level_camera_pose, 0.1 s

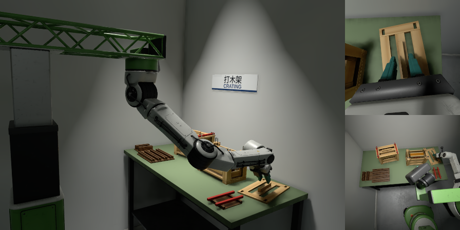R 489 487 1224, 44 80 41, 69 -1 -72, 33. Base. Camera 1355, 0 14 99, 100 -3 0
R622622556544580541569499428033 B500500500

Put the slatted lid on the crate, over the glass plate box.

R622623557
